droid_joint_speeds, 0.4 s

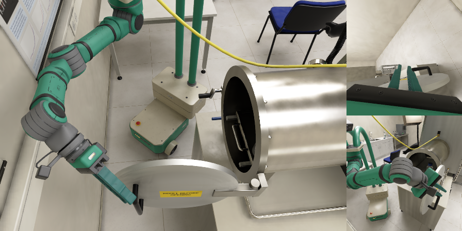R joints -12 99 -68 48 -71 70 53, 668 624 234, -6 77 -64, 11 -63 -77, 20. Camera 737 834 861, -45 -37 -82, -63 78 0

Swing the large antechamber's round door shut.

[-0.01, -0.02, -0.01, 0.00, -0.01, -0.02, -0.01, 0.84]
